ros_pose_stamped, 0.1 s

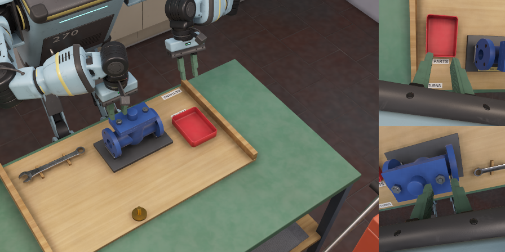R 533 -88 196, 0 -1 -100, 1 -100 1, 30. L 519 174 208, 39 -6 -92, -17 -99 -1, 30. Base. Camera 1468 -558 1341, -52 41 -75, 57 82 5
right_pose: {position: {x: 0.5331, y: -0.0877, z: 0.1955}, orientation: {x: 1.000, y: 0.003, z: 0.000, w: 0.004}}
right_gripper: {position: 0.0303}
left_pose: {position: {x: 0.5186, y: 0.1740, z: 0.2084}, orientation: {x: 0.976, y: -0.085, z: 0.199, w: 0.014}}
left_gripper: {position: 0.0298}
base: {forward: 0.0000, left: 0.0000, turn_left: 0.000}

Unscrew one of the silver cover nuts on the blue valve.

right_pose: {position: {x: 0.5323, y: -0.0862, z: 0.1777}, orientation: {x: 1.000, y: 0.005, z: 0.002, w: 0.002}}
left_pose: {position: {x: 0.5186, y: 0.1740, z: 0.2086}, orientation: {x: 0.976, y: -0.085, z: 0.199, w: 0.014}}
